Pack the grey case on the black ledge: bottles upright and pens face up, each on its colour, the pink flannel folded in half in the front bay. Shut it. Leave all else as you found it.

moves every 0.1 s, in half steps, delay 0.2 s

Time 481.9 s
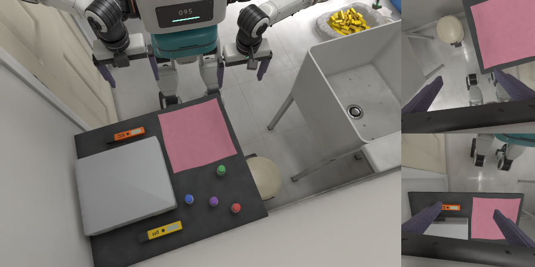C569 R445672363500600500598500518128e384618404 L531689372500600500402500482128e587635419

hold
B500500503
B500500512
B500500524
L502500501 B500500536
R503500499 B500500547
L502500501 B500500556
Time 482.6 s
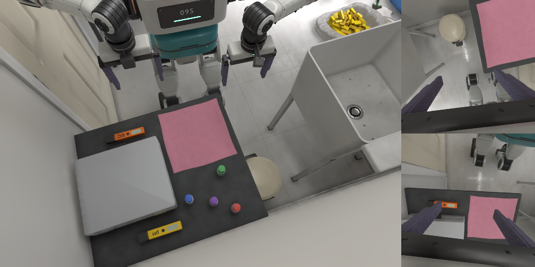C569 R452672361500600500597500525128e388618398 L537689376500600500403500475128e590635427

R502500501 B500500563
B500500569
B500500573
B500500575
B500500575
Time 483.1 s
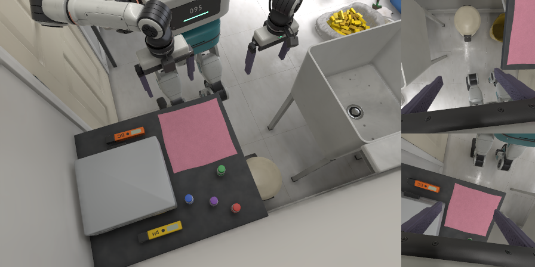C569 R477672358500600500589500545128e403618382 L556689391500600500411500454128e596635450

L499500502 B500500573
B500500569
B500500563
R500500500 B500500555
B500500546
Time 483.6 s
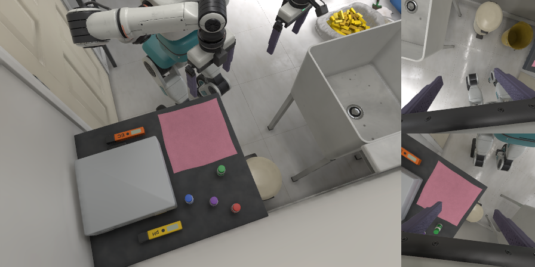C569 R510672363500600500571500570128e436618363 L575689418500600500429500430128e596635490

L501500498 B500500536
R498500499 B500500525
L499500497 B500500513
B504500502
R498500499 B514500491
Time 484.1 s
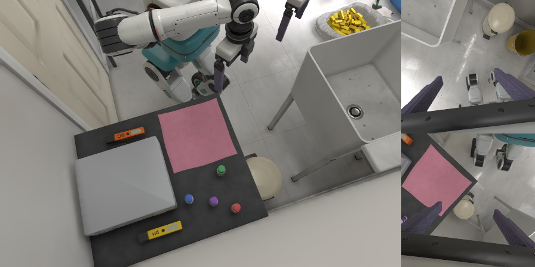C569 R522672368500600500562500578128e449618358 L581689431500600500438500422128e592635504

B528500483
B542499476
B552498471
R500502496 L501502496 B557498468
L499500497 B556499468
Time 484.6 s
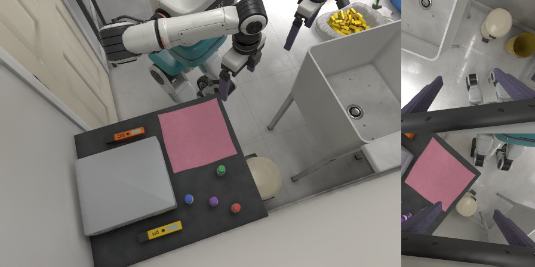C569 R527672356500600500567500574128e452618353 L589689416500600500433500425128e602635491

R500500500 B551499471
B543499475
B531499482
B516500490
R499498504 L499498504
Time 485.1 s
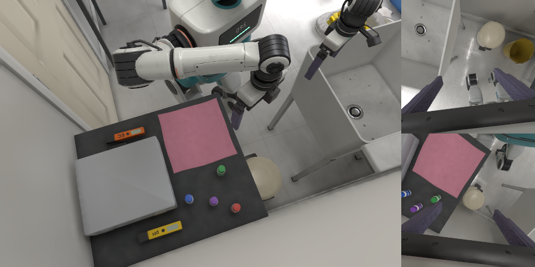C569 R535673332500600500575500567128e461618337 L604689384500600500426500433128e626635457

hold
hold
hold
hold
hold
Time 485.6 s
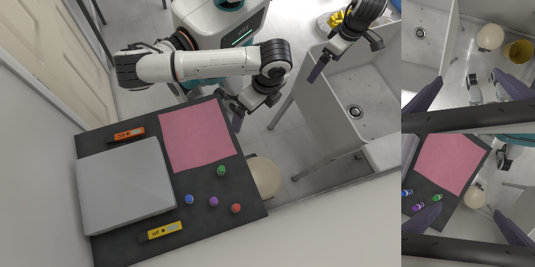C569 R536672331500600500575500566128e462618335 L604689382500600500425500434128e629635452

R471510470503522497460e468526482
R439520439508544495460e436550470
R427524428511550493460e429556474
R430522429510550495500e434562476
R432522430508550496460
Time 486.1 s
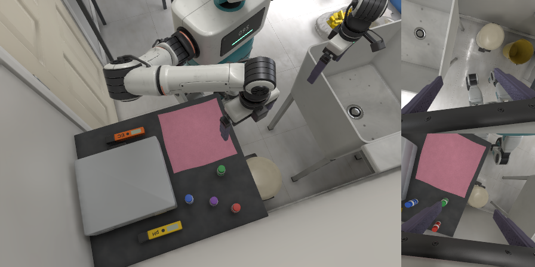C569 R525676320504600505590494544122e450626330 L604689382500600500425500434128e629635452

R431522427508550496460
R431522427508550495460e450558492
R433522428508550495460
R433522428508550495460
R433522428508550496479
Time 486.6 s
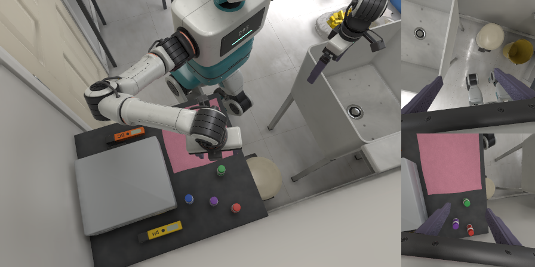C569 R508681302513599510599487501076e438640327 L604689382500600500425500434128e629635452

R431522427508550496500
R431522427508550495500
R433522428508552495500
R434522426508550496500
R432522426508550496500
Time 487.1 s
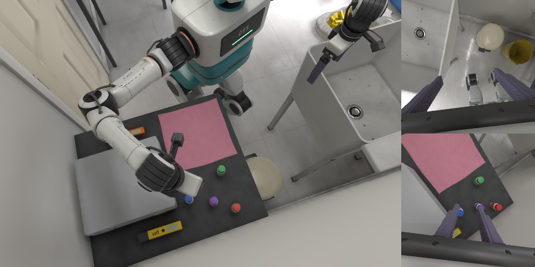C569 R487688280524596510584484448044e428653328 L604689382500600500425500434128e629635452

R432522426508550495500
R432522424508550495500
R434522424508550496500
R439534428506550496500
R447548436506546496500
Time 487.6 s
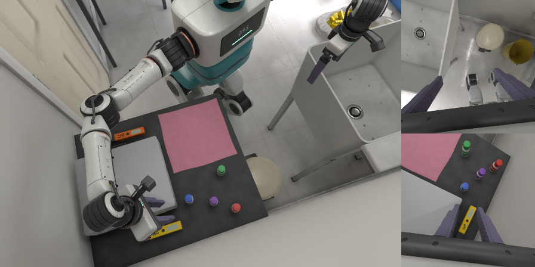C569 R467695260533594505549488414044e430655326 L604689382500600500425500434128e629635452

R465572457503528499500
R484586479
R495558492
hold
hold
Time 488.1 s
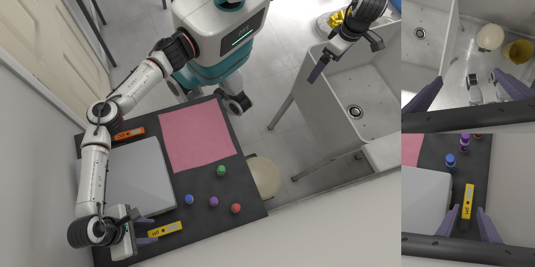C569 R459712250535594501529490405044e431660324 L604689382500600500425500434128e629635452

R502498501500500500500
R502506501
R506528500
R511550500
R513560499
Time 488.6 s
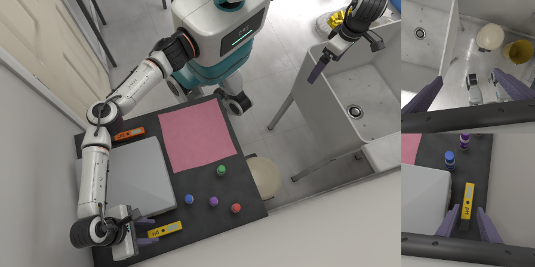C569 R460715250535594501529490405044e430661324 L604689382500600500425500434128e629635452

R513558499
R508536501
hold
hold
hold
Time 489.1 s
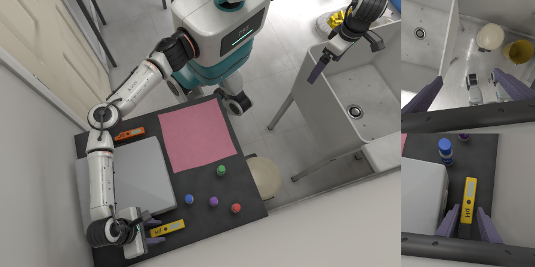C569 R462726250535594501529490405044e429665324 L604689382500600500425500434128e629635452

R520500510500498500500
R542500520
R549498524501498498500
R545498523501498498500
R527498514
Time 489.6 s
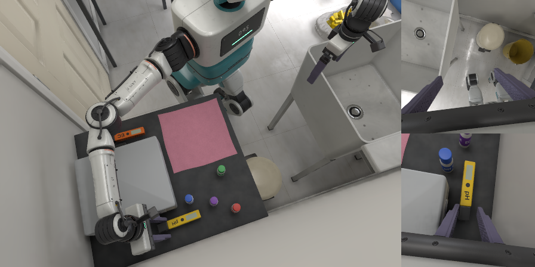C569 R469726254536593501530490405044e427666326 L604689382500600500425500434128e629635452

hold
hold
hold
R500502500
R500496500500500500494
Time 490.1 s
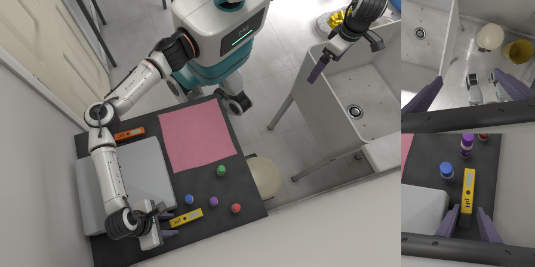C569 R473726255536593501531490405044e426666326 L604689382500600500425500434128e629635452

R499464502
R500434504501498503500
R508440507502498511500
R517466511503496520500
R527486512505494525500
R529496515505496525500
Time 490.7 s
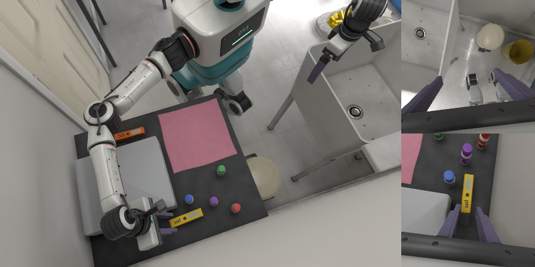C569 R474715257531595503532492406038e430661324 L604689382500600500425500434128e629635452

R518500509503498516500
R505502504
hold
R500500500500500500500
R503502499
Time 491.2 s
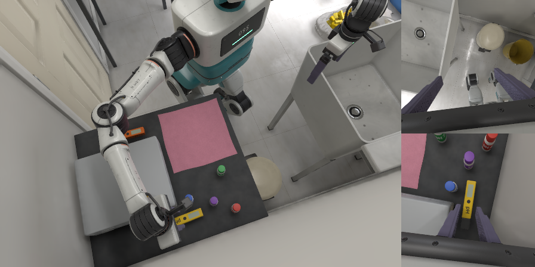C569 R478714259516599506535500406038e435658322 L604689382500600500425500434128e629635452

R503524499
R504548501
R504558501
R506554502
R504532501
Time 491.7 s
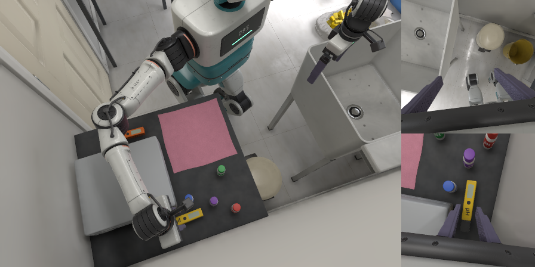C569 R479721259516599506535500406038e434661322 L604689382500600500425500434128e629635452

R500510500
R500500500
hold
R500500500500500500483
hold
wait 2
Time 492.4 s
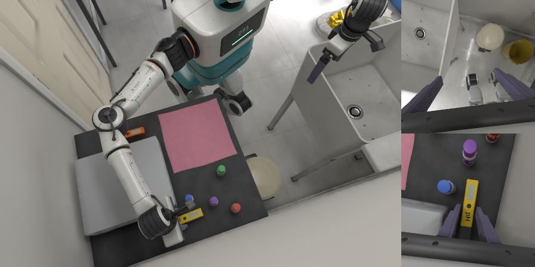C569 R480726259516599506535500406038e434662322 L604689382500600500425500434128e629635452

hold
hold
R500494500
R500458500
R502420501500500500490
R504406506
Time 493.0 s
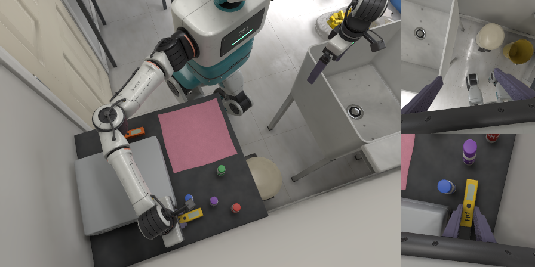C569 R479725259516599506535500406027e434661322 L604689382500600500425500434128e629635452

R510410514500502500500
R522428534500514500500
R536448558502528501500e477488517
R544468572502534501500
R548484578501534498500
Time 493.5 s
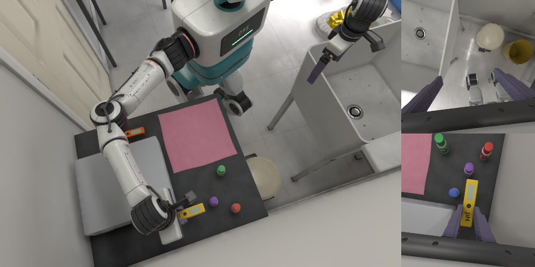C569 R483703265516599504528499404027e433656324 L604689382500600500425500434128e629635452

R549496580501534498500
R548506578503534499500
R538536559503526499500
R526568539503514499500
R512588519503506499500
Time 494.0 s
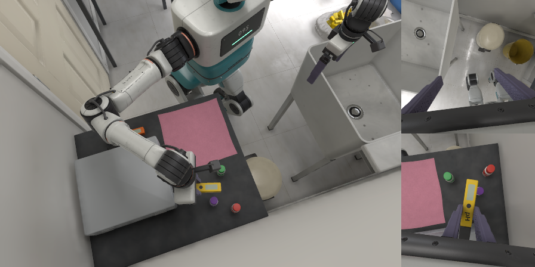C569 R496700285517599498496499400027e426660327 L604689382500600500425500434128e629635452

R504590508
R499576502
R500556500
R500538500
R500524500
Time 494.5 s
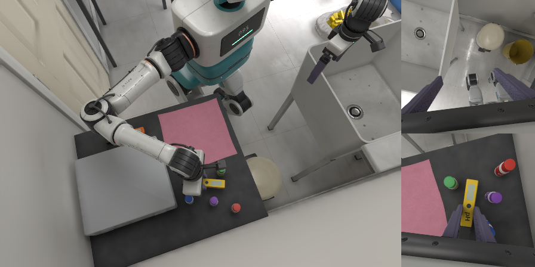C569 R498722289517599499492500400027e423667328 L604689382500600500425500434128e629635452

R500510500
hold
hold
hold
R500502500500500500511
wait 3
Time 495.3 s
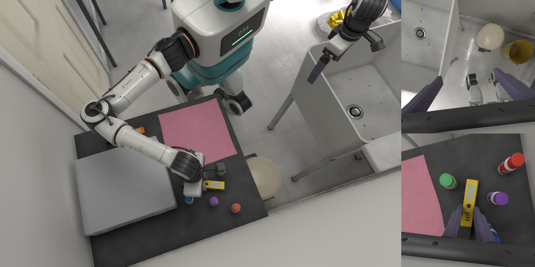C569 R498726289517599498492500400027e423667329 L604689382500600500425500434128e629635452

hold
hold
R502492501
R509454503e508480496
R521416508e519464490
R542406513e534450483
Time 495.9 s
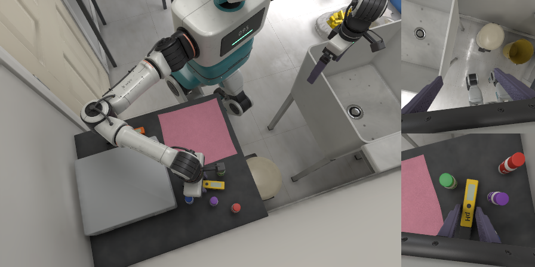C569 R499725289517599499492500400038e423666328 L604689382500600500425500434128e629635452

R561416520
R571424522
R568432523
R544460514
R516488504
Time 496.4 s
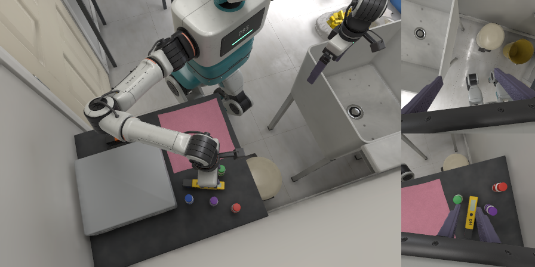C569 R513701294517599498492500400038e436651323 L604689382500600500425500434128e629635452

R500500500
hold
hold
hold
B499500498
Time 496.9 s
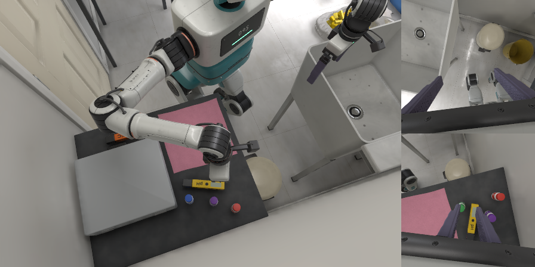C569 R517698295517599498492500400038e437650323 L604689382500600500425500434128e629635452

B499500490
B500500479
B500500468
L499500497 B500500458
R498500499 B500500448
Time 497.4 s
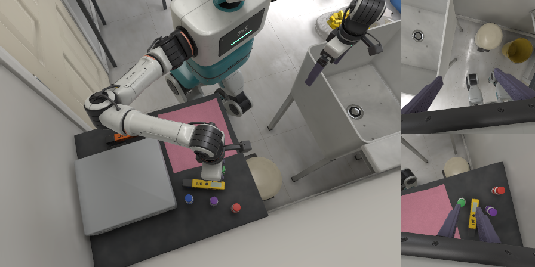C569 R508698295517599497486500401038e431650327 L601689377500600500421500438128e629635445

R496500499 L498500499 B500500440
B500500434
B500500430
R499500502500502500500 B500500426
B500500424
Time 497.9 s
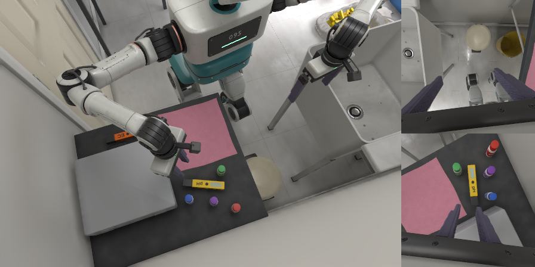C569 R478698298516598494466500406038e412650343 L586689359500600500410500456128e628635423

L498500499 B500500423
B500500425
B500500428
B500500433
B500500439
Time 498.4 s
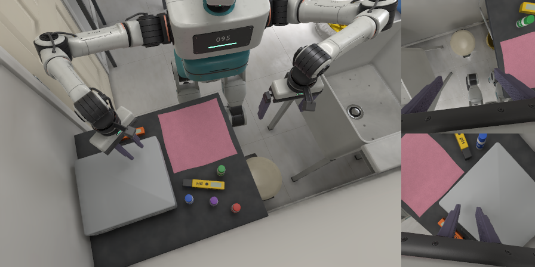C569 R436698315514598489437500422038e385650383 L557689338500600500401500487128e616635383

L502500501 B500500446
B500500455
R503500499 B500500464
B500500475
L503500499 B500500486
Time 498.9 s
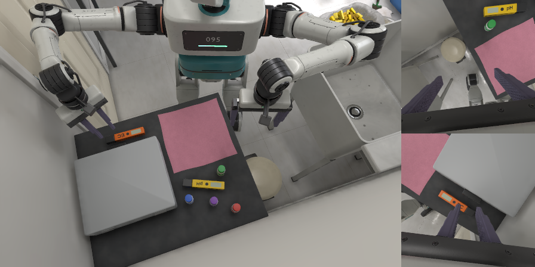C569 R415698331511598487424500435038e378650405 L538689332500600500400500505128e605635366

R503500499500498500500
L502500501
hold
hold
R504502495498506499540 L452512502490512505460
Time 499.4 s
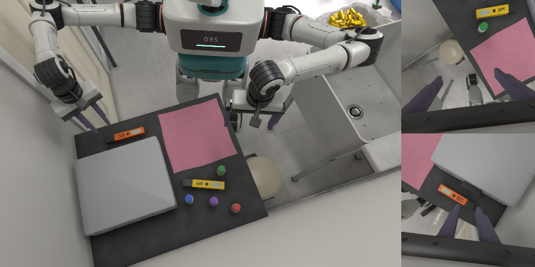C569 R412698334511598486422500437038e376650411 L535689331500600500400500509128e602635361

R510506491495512496540 L407522504479522511460
R510508491493514495540 L389526506476526512460e458494482
R509506493493514497540 L389524506475526514500e453494483
R510504491494514498533 L391524506475528514500e451498482
R510504491495514496500 L388524508475528514460e449500483
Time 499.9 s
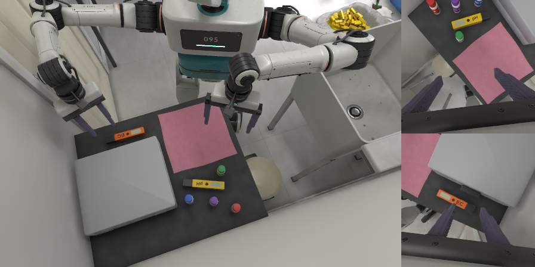C569 R414699332512597481416499445078e376651412 L512694332490598484404495527109e593634357

R510506491493514495500 L388524508475526514460e444500484
R507506492493514497500 L388522508475526516460e442502485
R507504492494514498500 L388522508475528516460e439506486
R507504492495514496500 L389522506475528514500e434508488
R507506494495514496500 L388522508475526514460
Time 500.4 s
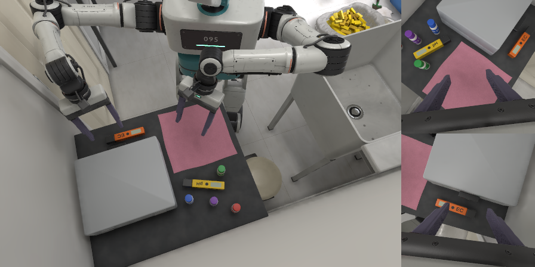C569 R416701330511596474410499457092e375652413 L482701334471590467415492553071e576634353

R507506494493514495500 L388522508475526514460
R508506495494512498500 L388522508475528514469
R509510493496508499500 L390526508475528514500
R510514491498504499500 L408546506478522513500
R509518493 L432562505483516511500
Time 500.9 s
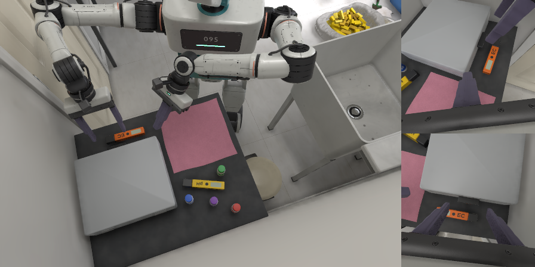C569 R418703328511594468405500468092e375653414 L451707337451576458433498574000e556639351

L464542504
L489514500
hold
R500500500
hold
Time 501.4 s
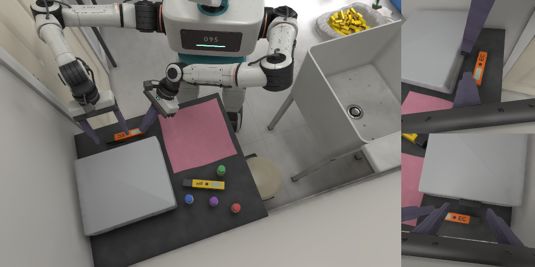C569 R420705327510594468405500469092e375653413 L442716338445571456438500578000e549645350

hold
L501500498
hold
L501500498
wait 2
R500520494 L497512490
R500538487 L492526480
R501546485 L489532477500502500500
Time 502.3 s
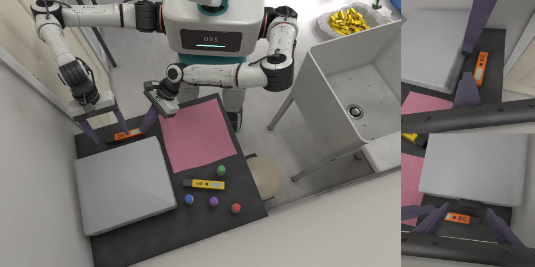C569 R420705327510594467405500469092e375654412 L442716337445571456438500578000e549646350

R500544487 L491530478
R500542487 L491528479
R500540487499502497500 L491528479
R501526492 L494518487
R501508498500500500500
